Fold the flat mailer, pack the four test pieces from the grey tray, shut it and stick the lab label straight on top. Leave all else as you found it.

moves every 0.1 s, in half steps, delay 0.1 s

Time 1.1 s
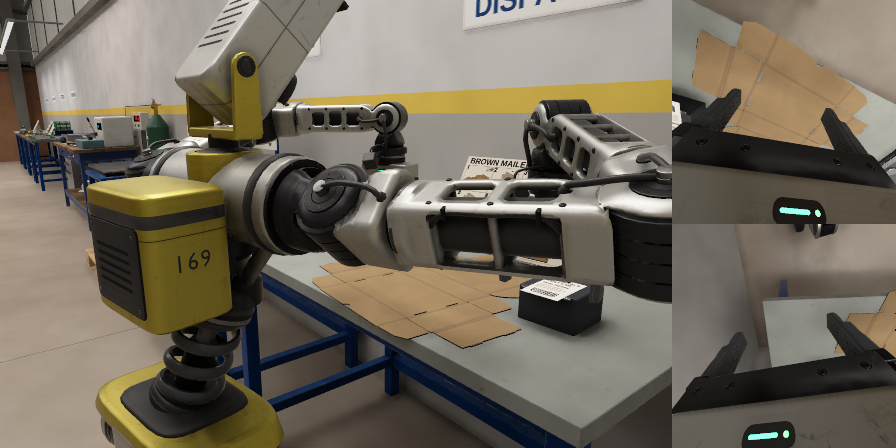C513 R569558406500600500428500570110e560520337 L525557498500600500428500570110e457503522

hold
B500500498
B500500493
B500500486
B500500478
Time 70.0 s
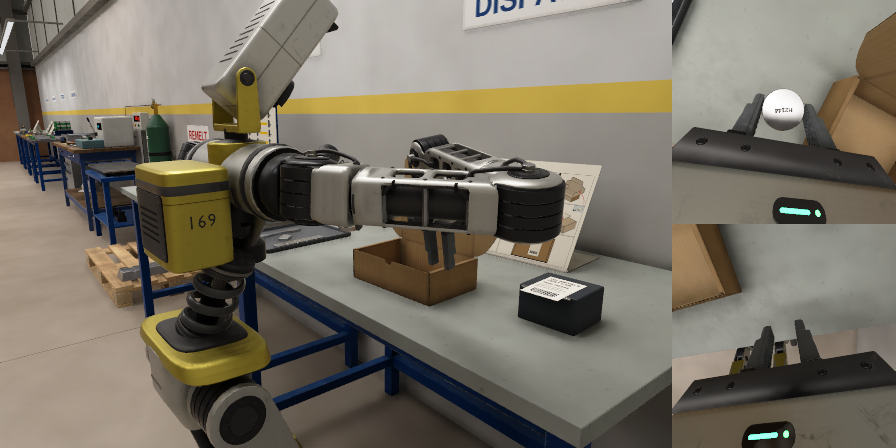C513 R548572475514599510560500420030e557527400 L508577578528589536578501437053e431547590

L598504408498516500500e615492464
L605506417500514500500e608480459
L610506422500512498500e604486447
L611508424500512498500
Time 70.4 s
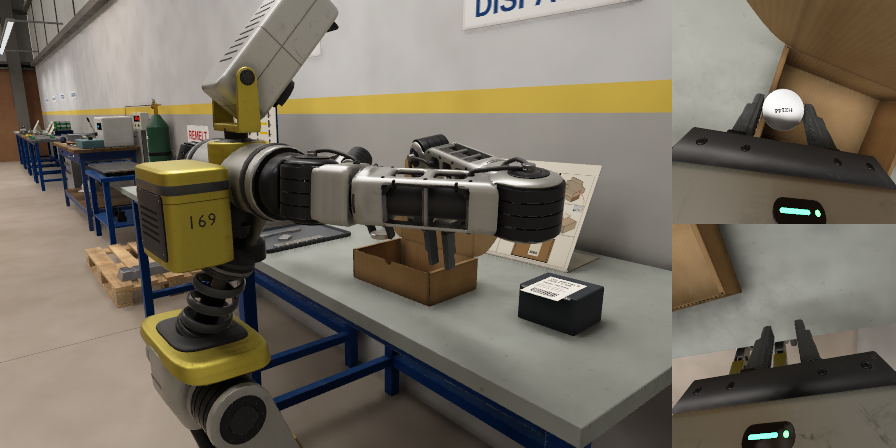C513 R548572475514599510560500420030e557527400 L530578558531589532570501429053e456546582

L605510429500514498500
L596516434500512498500
L571538451500508498500
L543562470
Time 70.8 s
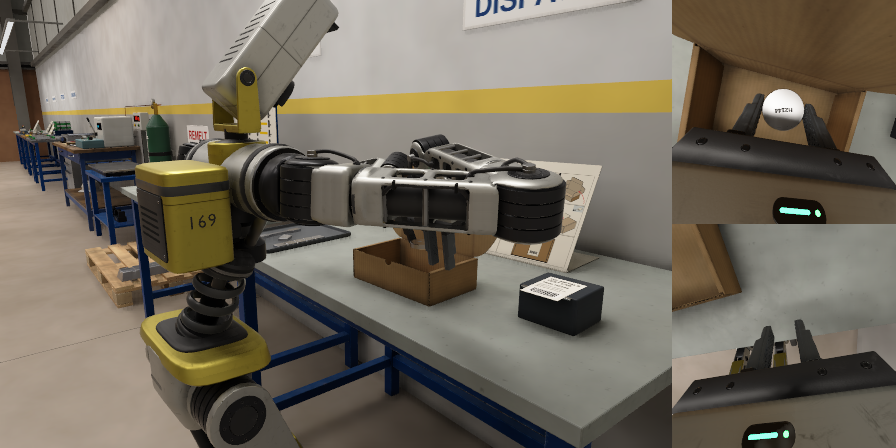C513 R548572475514599510560500420030e557527400 L553581542534589530563501423053e476545567

L520580488
L506584499
L499568504
L499542504500502500500
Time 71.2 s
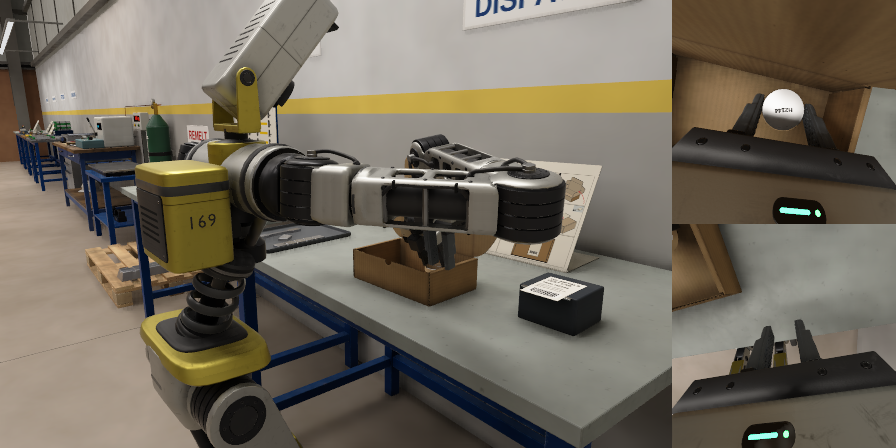C513 R548572475514599510560500420030e557527400 L559594538535589529562501422053e479551561

L498522502
L500512500500500500511
hold
hold
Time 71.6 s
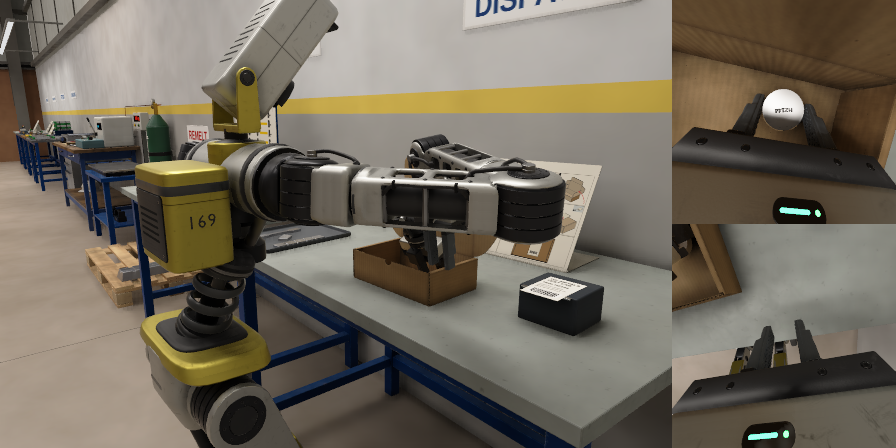C513 R548572475514599510560500420030e557527400 L559602538536589529562501421063e478554560

hold
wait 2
L498472500
L498440500
L496414503
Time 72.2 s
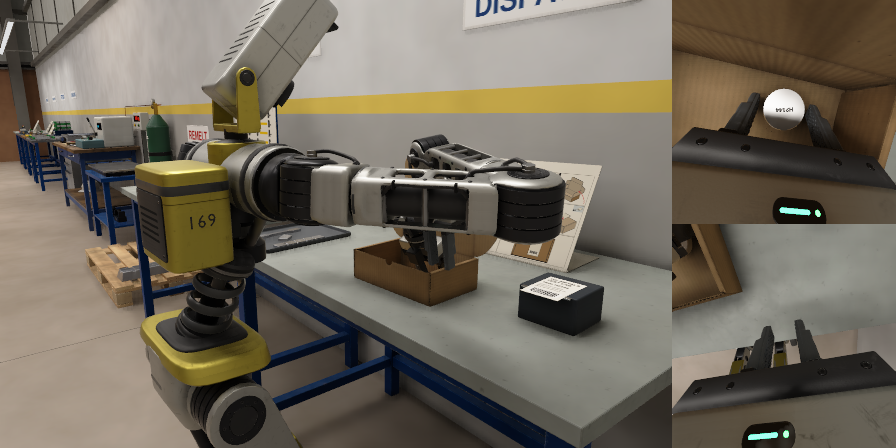C513 R548572475514599510560500420030e557528400 L558602538536589529562501421064e478553561

L487408508500498500497
L464426525500494500500
L437454544500490500496
L413476562500484500500
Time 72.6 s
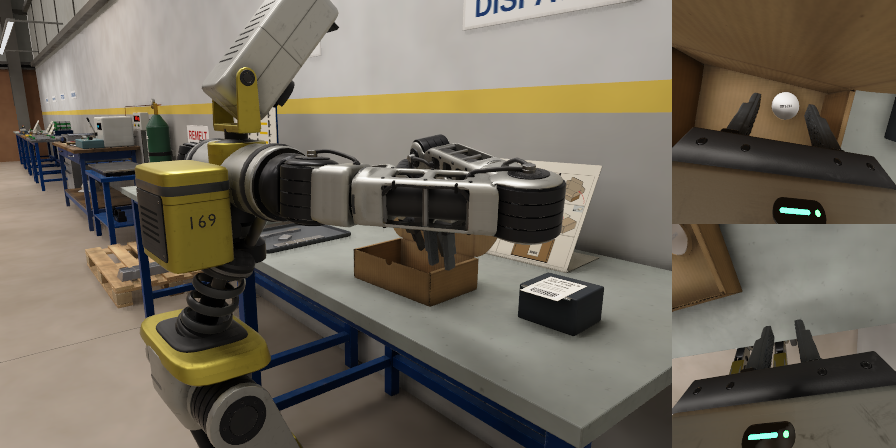C513 R548572475514599510560500420030e557527400 L556584540536589529562500422061e477545566

L397488573498482502497
L391494576498482502500
L392496578500482502500e402486564
L394498581500482502500e394480557
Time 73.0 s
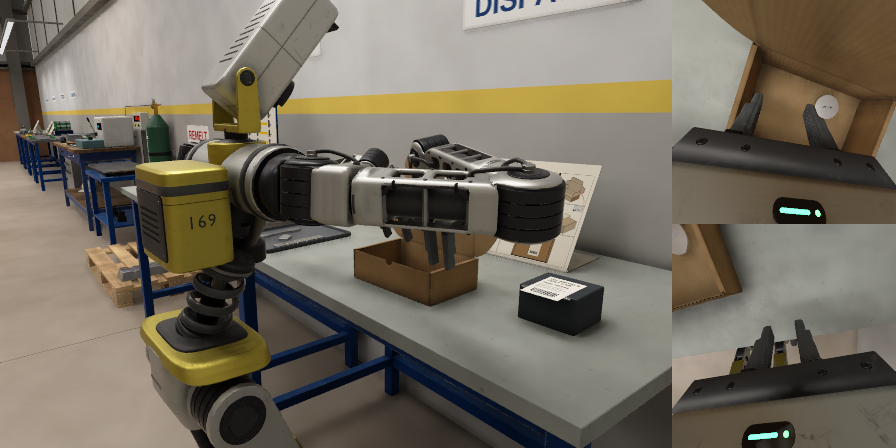C513 R548572475514599510560500420030e557527400 L534578555532589533572500431056e460546580

L399496587500482500500e388484546
L407498593500482500500e388486534
L414502600498482502497e390486523
L419506604498482502500e389482515
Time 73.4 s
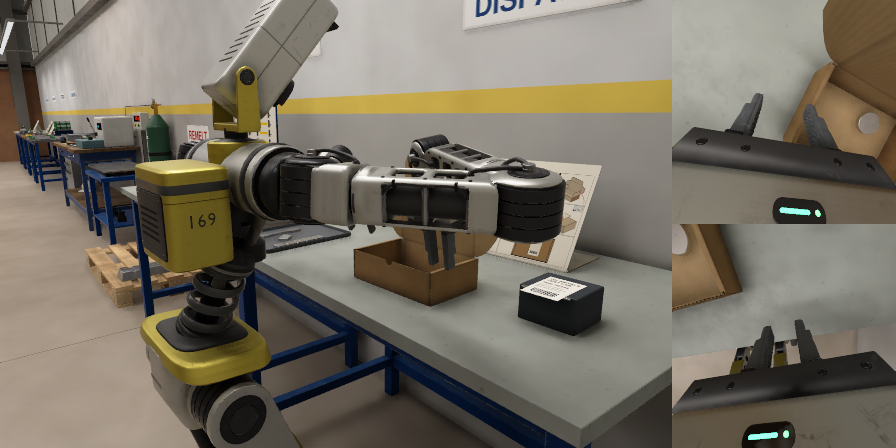C513 R548572475513599510560500420030e557527400 L512577574527589537581500441056e436542590

L421510605500482500500
L421512603502484500500
L421516603500484500500
L421518603500484500500
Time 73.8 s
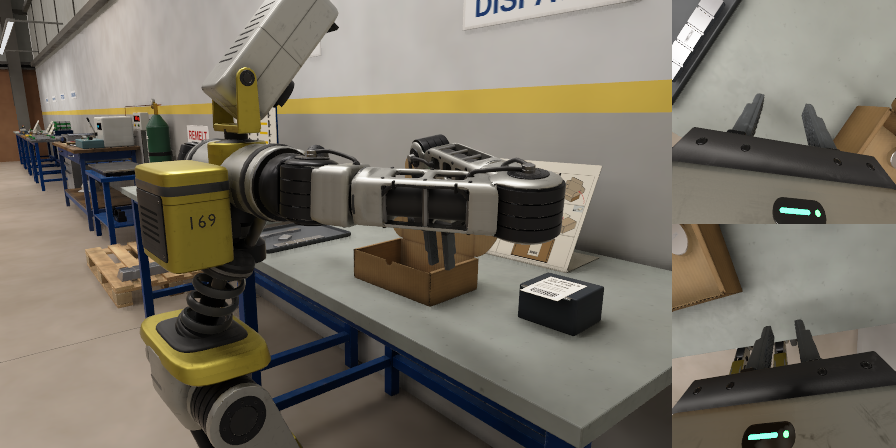C513 R548572475514599510560500420030e557528400 L494579597522589540587500452053e412538592

L421518603500484500500
L421518603500484502500
L421518603502484502500
L423518603502484500500
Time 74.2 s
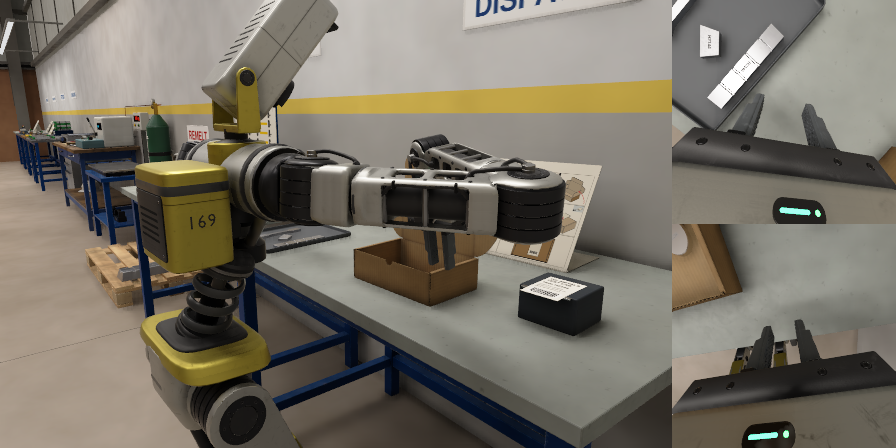C513 R548572475514599510560500420030e557527400 L477583619517589542593500463053e396534588

L423518603500484500500
L421518603500484500500
L425516594502486500500
L453510557502490500500
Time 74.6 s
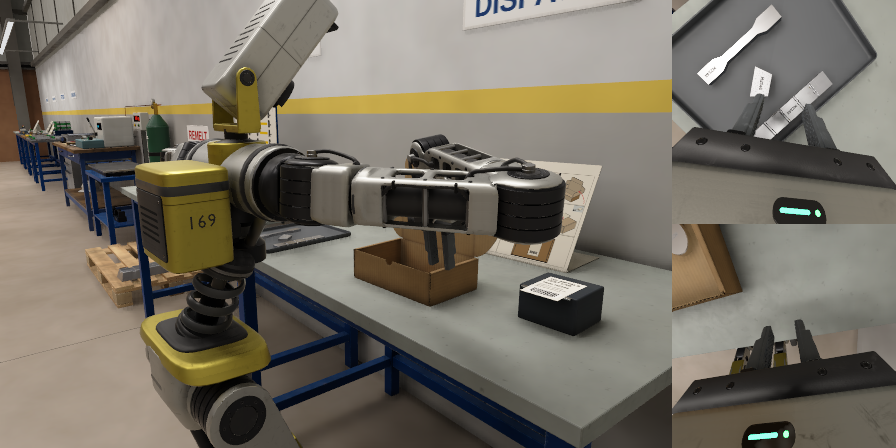C513 R548572475514599510560500420030e557528400 L459587642511589544597500474053e389531585

hold
L502500500
hold
hold
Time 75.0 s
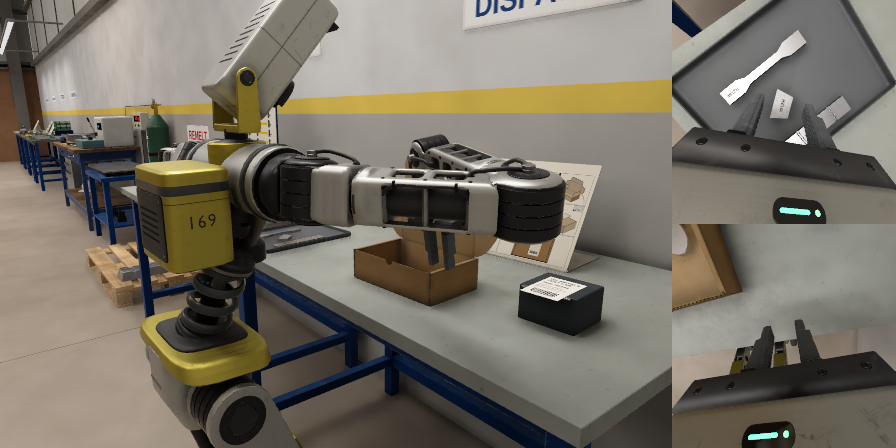C513 R548572475514599510560500420030e557528400 L453588650510589545598500478053e388531585

hold
hold
hold
L502500500
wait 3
L500536502498500500500
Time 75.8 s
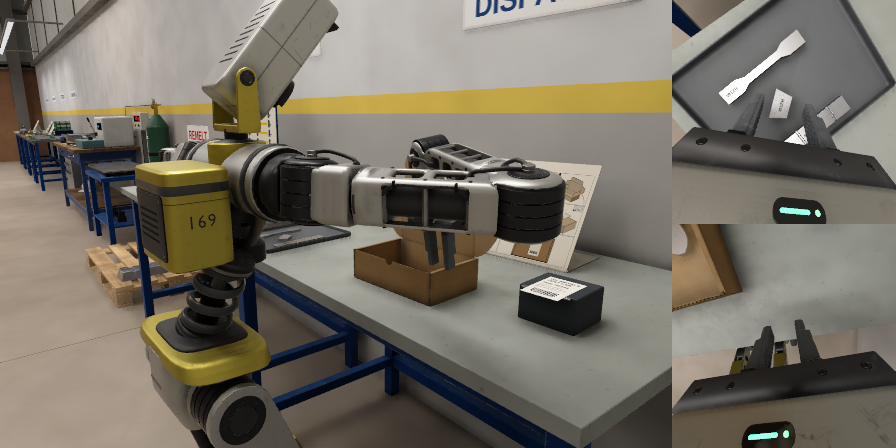C513 R548572475514599510560500420030e557528400 L454588649510589545598500478053e389531585

L503568504
L503566504
L500540502500502498500
L498520500
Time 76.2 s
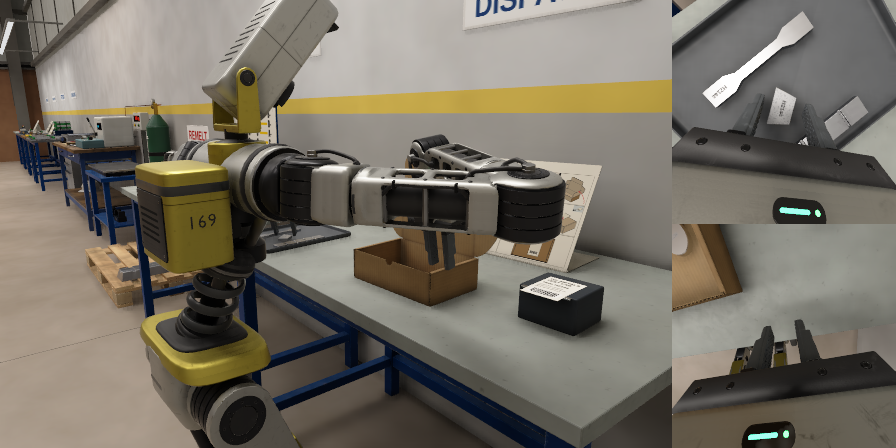C513 R548572475514599510560500420030e557528400 L454599650509589544598500478053e391534586

L498510498500500500500
L500504500
L502502500
hold
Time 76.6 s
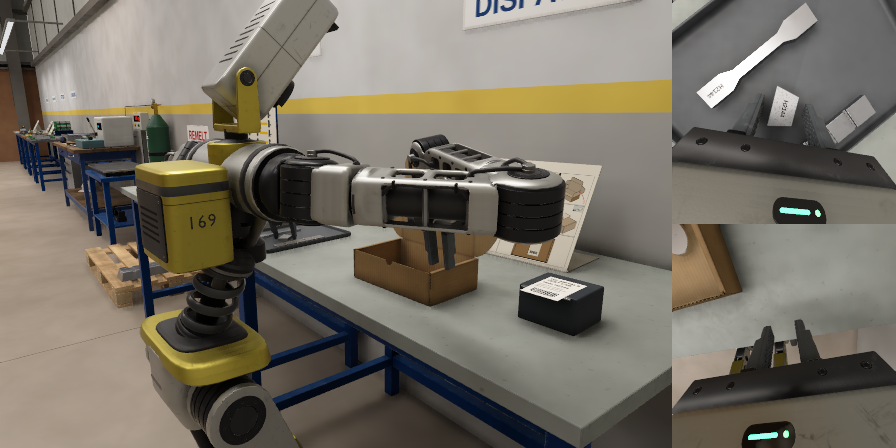C513 R548572475514599510560500420030e557528400 L454602650510589544597500478053e391535586

L500500500500500500460
L500498500500500500460
L500498500500500500460
L500500500500500500490
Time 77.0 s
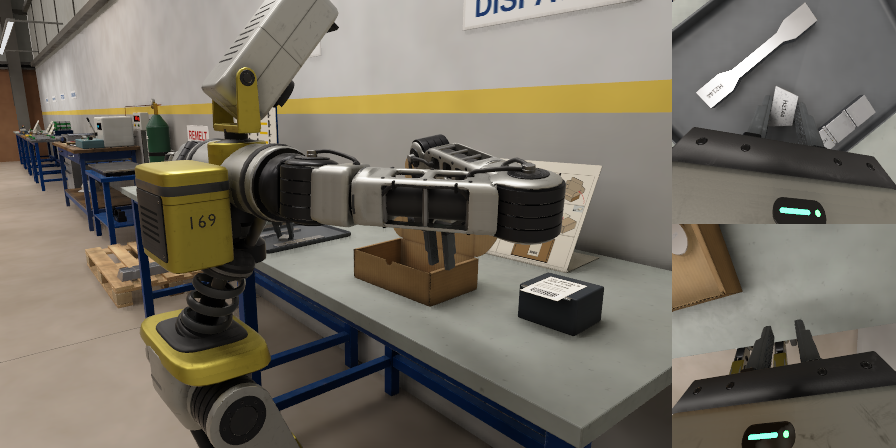C513 R548572475514599510560500420030e557528400 L454602650510589544597500478031e391535586

L500500500500500500490
L500500500500500500490
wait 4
L500480500
L502458498
L511444484500504500500
L526442463500508500500
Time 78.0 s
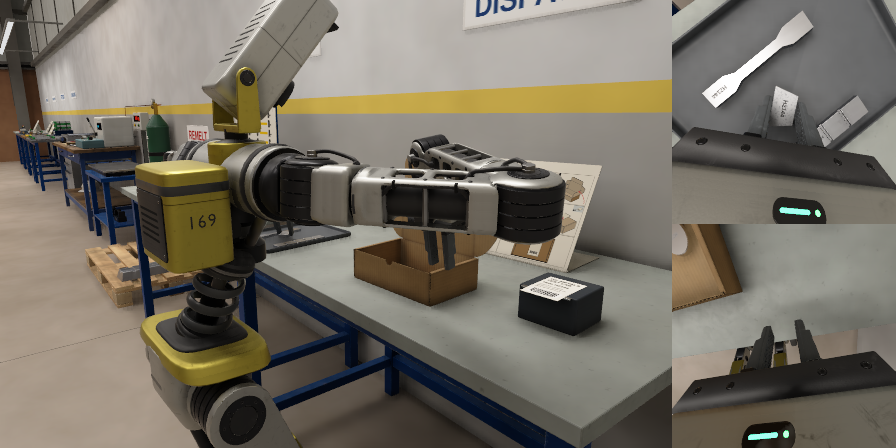C513 R548572475514599510560500420030e557527400 L454599650510589544597500478031e390534585

L549452434500512500500
L567470409500518500500e507494505
L578478399500520500500e516500507
L578478399500522500500e526506512
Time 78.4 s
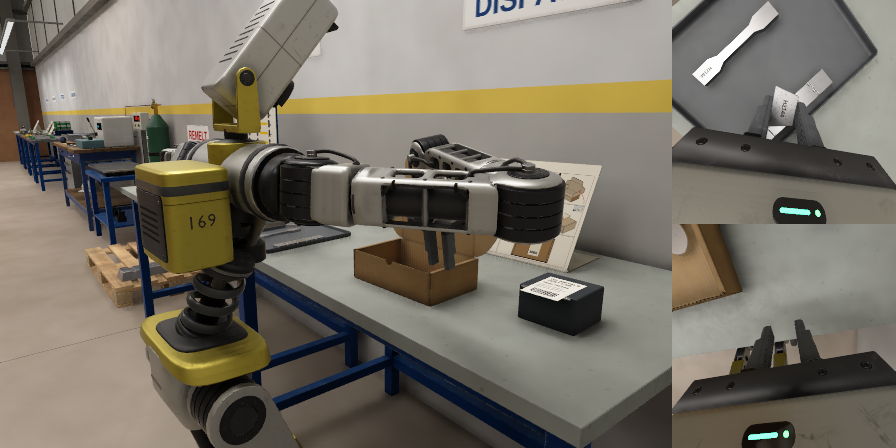C513 R548572475514599510560500420030e557527400 L464587636515589543595500469031e390532585

L577478397498522500500
L577478397498520500500
L577478397498520500500
L577478397500522500500
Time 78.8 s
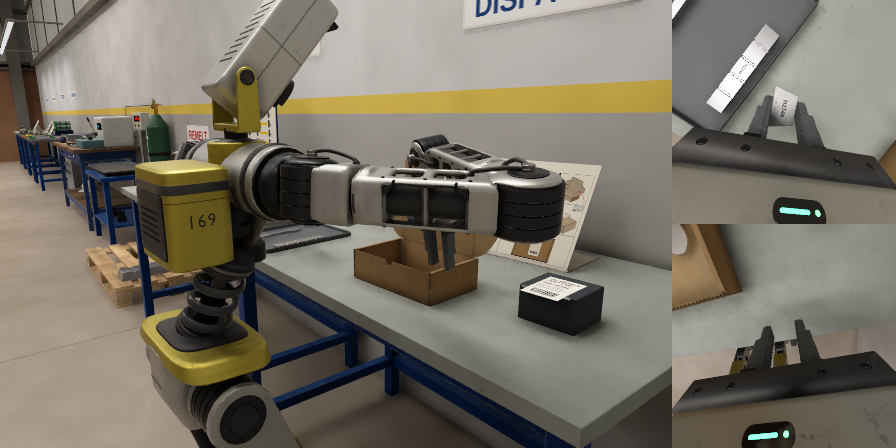C513 R548572475514599510560500420030e557527400 L481582614521589540589500454031e397534588

L577478397500522500500
L577478397500520500500
L577484397500520500500e595512508
L579492397500522500500
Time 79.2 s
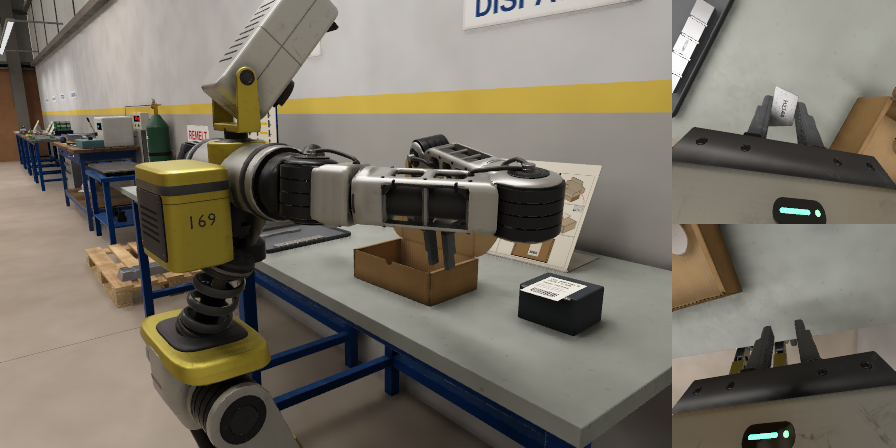C513 R548572475514599510560500420030e557527400 L498577591527589536580500440031e415539592

L582496398500522500500
L585500404498520498500
L595504418498518498500
L604510435500514500500
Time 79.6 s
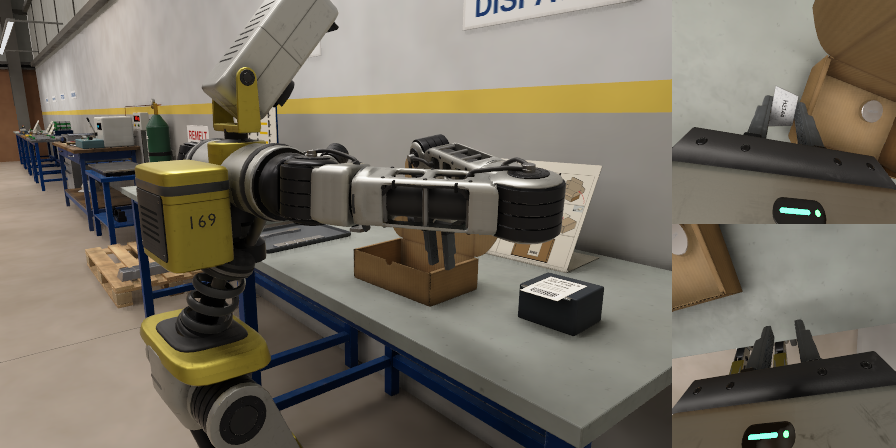C513 R548572475514599510560500420030e557527400 L516576569532589531570500428031e439542590

L605514451500512500500
L597520463500510498500
L573542475500508498500
L544566484
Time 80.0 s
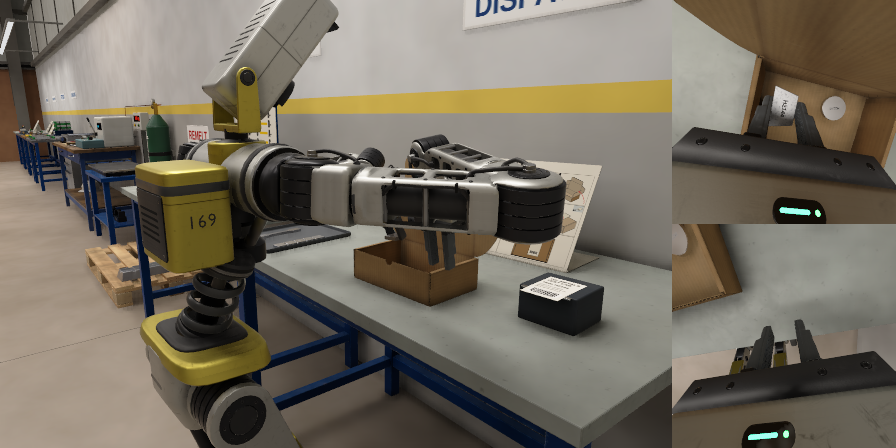C513 R548572475514599510560500420030e557527400 L539579558535589528563500422031e460544581

L519580495
L504582501
L498564502
L498540502
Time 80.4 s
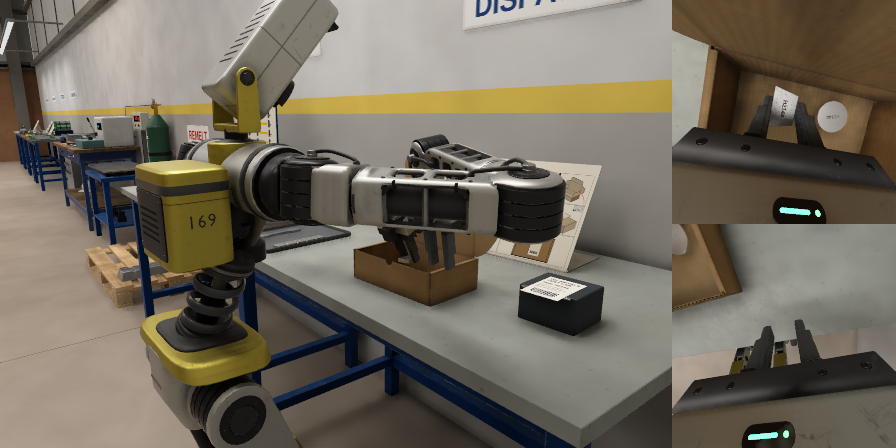C513 R548572475514599510560500420030e557527400 L545595555536589527561500421031e463551576

L498522502
L498512500500500500511
hold
hold
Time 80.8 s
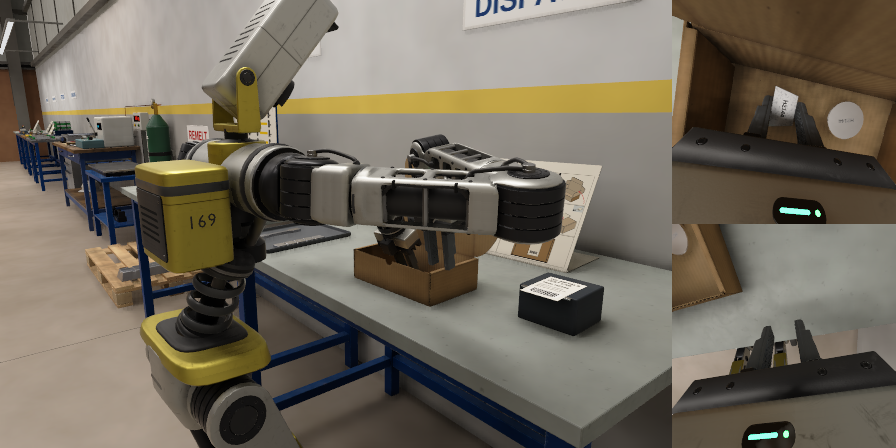C513 R548572475514599510560500420030e557527400 L544601555536589528561500421041e462553576

hold
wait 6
L500470502
L498436502
L494412501
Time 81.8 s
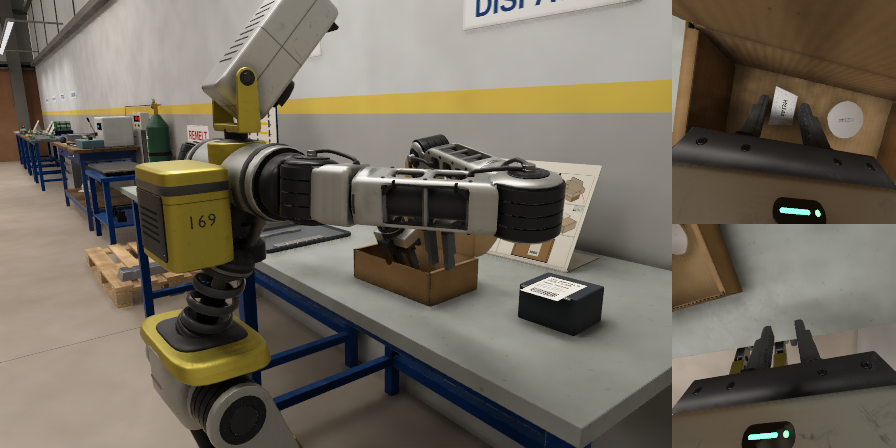C513 R548572475514599510560500420030e557527400 L544599556536589527561500421042e462552576

L487408504500500500497
L460426515e477458528
L430452527500500502497e446472540
L405472537
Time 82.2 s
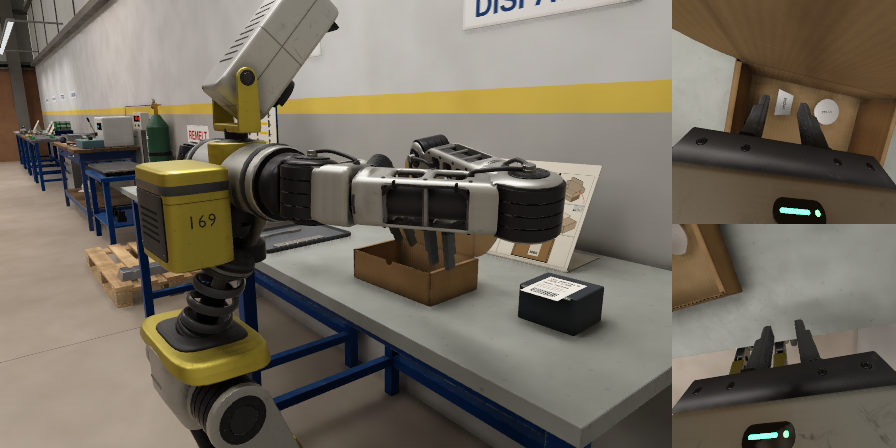C513 R548572475514599510560500420030e557527400 L542582556536589527561499421039e460544580

L391486548498498502500
L394494565
L405498582498500502500
L413502592
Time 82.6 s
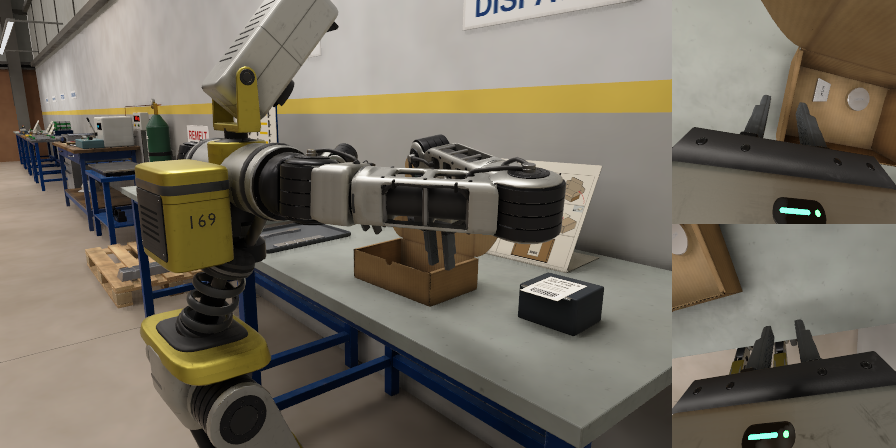C513 R548572475513599510560500420030e557527400 L518576568535589528562500422036e439542590

L418504600498500502500
L423506603498500502500
L427510604498498502500
L427514606
